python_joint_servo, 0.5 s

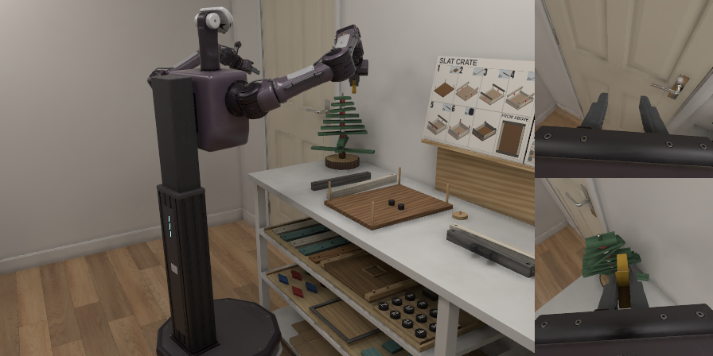R joints 118 42 -97 81 -58 16 -80, 673 -135 402, 54 46 -71, 64 -77 0, 14. L joints 86 86 -57 107 -59 -24 -68, 601 464 422, 89 18 -43, 20 -98 0, 44. Torso joints 732. Base. Camera -929 -1543 668, 59 75 -30, 78 -63 -4
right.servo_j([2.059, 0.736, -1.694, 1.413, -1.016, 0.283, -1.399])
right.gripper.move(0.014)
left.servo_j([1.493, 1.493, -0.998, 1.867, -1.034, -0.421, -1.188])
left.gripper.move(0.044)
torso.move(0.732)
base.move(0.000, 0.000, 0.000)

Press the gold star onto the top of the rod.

right.servo_j([2.018, 0.430, -1.712, 1.095, -0.980, 0.306, -1.402])
right.gripper.move(0.000)
left.servo_j([1.495, 1.494, -0.997, 1.872, -1.038, -0.422, -1.184])
